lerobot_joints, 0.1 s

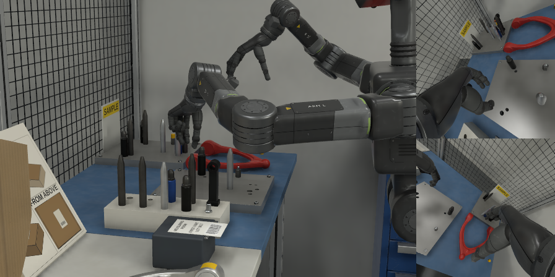R joints 102 60 -60 114 -101 100 -131, 453 -275 315, 0 0 -100, 100 -1 0, 96, tips 15 -12 123, 21 106 124, 4 106 125, -13 107 122, -28 104 102. L joints 89 22 -73 83 74 -67 15, 573 -1 164, 1 -1 -100, -70 71 -1, 38, tips 15 -20 124, 24 -73 126, 6 -73 125, -10 -40 66, -21 -39 60. Torso joints 254. Base. Camera 157 1599 562, 21 -95 -23, -98 -22 0
{"right_j1.pos": 102.3, "right_j2.pos": 60.5, "right_j3.pos": -59.8, "right_j4.pos": 113.8, "right_j5.pos": -101.1, "right_j6.pos": 99.6, "right_j7.pos": -130.8, "right_grip.pos": 100, "right_thumb_x.pos": 14.9, "right_thumb_y.pos": -12.1, "right_thumb_z.pos": 123.1, "right_index_x.pos": 21.1, "right_index_y.pos": 105.7, "right_index_z.pos": 124.2, "right_middle_x.pos": 3.9, "right_middle_y.pos": 106.3, "right_middle_z.pos": 125.3, "right_ring_x.pos": -12.5, "right_ring_y.pos": 106.7, "right_ring_z.pos": 121.6, "right_little_x.pos": -28.2, "right_little_y.pos": 104.4, "right_little_z.pos": 102.2, "left_j1.pos": 88.9, "left_j2.pos": 22.4, "left_j3.pos": -73.3, "left_j4.pos": 83.5, "left_j5.pos": 73.9, "left_j6.pos": -67.4, "left_j7.pos": 15.0, "left_grip.pos": 40, "left_thumb_x.pos": 14.8, "left_thumb_y.pos": -19.9, "left_thumb_z.pos": 124.3, "left_index_x.pos": 23.5, "left_index_y.pos": -72.9, "left_index_z.pos": 125.8, "left_middle_x.pos": 6.0, "left_middle_y.pos": -73.2, "left_middle_z.pos": 125.3, "left_ring_x.pos": -9.9, "left_ring_y.pos": -40.3, "left_ring_z.pos": 65.9, "left_little_x.pos": -21.5, "left_little_y.pos": -38.8, "left_little_z.pos": 59.6, "t1.pos": 254.1, "forward.pos": 0.0, "left.pos": 0.0, "turn_left.pos": 0.0}

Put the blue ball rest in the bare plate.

{"right_j1.pos": 102.3, "right_j2.pos": 60.5, "right_j3.pos": -59.7, "right_j4.pos": 113.8, "right_j5.pos": -101.1, "right_j6.pos": 99.6, "right_j7.pos": -130.9, "right_grip.pos": 100, "right_thumb_x.pos": 14.9, "right_thumb_y.pos": -12.0, "right_thumb_z.pos": 123.1, "right_index_x.pos": 21.1, "right_index_y.pos": 105.6, "right_index_z.pos": 124.3, "right_middle_x.pos": 3.9, "right_middle_y.pos": 106.3, "right_middle_z.pos": 125.3, "right_ring_x.pos": -12.6, "right_ring_y.pos": 106.7, "right_ring_z.pos": 121.6, "right_little_x.pos": -28.2, "right_little_y.pos": 104.3, "right_little_z.pos": 102.2, "left_j1.pos": 87.1, "left_j2.pos": 32.2, "left_j3.pos": -70.9, "left_j4.pos": 87.2, "left_j5.pos": 78.2, "left_j6.pos": -67.9, "left_j7.pos": 8.1, "left_grip.pos": 40, "left_thumb_x.pos": 14.9, "left_thumb_y.pos": -19.9, "left_thumb_z.pos": 124.3, "left_index_x.pos": 23.6, "left_index_y.pos": -72.8, "left_index_z.pos": 125.8, "left_middle_x.pos": 6.0, "left_middle_y.pos": -72.6, "left_middle_z.pos": 125.2, "left_ring_x.pos": -9.9, "left_ring_y.pos": -40.6, "left_ring_z.pos": 65.8, "left_little_x.pos": -21.3, "left_little_y.pos": -38.7, "left_little_z.pos": 59.7, "t1.pos": 254.0, "forward.pos": 0.0, "left.pos": 0.1, "turn_left.pos": 0.0}
